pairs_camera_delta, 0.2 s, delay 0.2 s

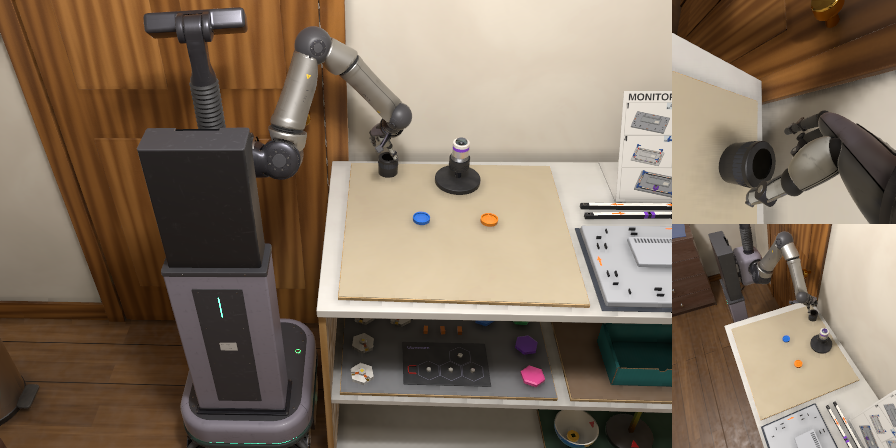R 139 -213 1921, 26 61 75, -61 -50 61, 56, tips 13 -7 104, 13 85 105, 5 36 62, -9 34 55. Base. Camera 1174, -3 -76 -64

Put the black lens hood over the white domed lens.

position x=+2 y=+5 z=+7 rotation rx=-0.1 ry=+0.1 rz=-0.1 thumb thumb_x=+0 thumb_y=+0 thumb_z=+0 index index_x=+0 index_y=+0 index_z=+0 middle middle_x=+0 middle_y=+0 middle_z=+0 ring ring_x=+0 ring_y=+0 ring_z=+0 | base forward=+0 left=+0 turn_left=+0.0
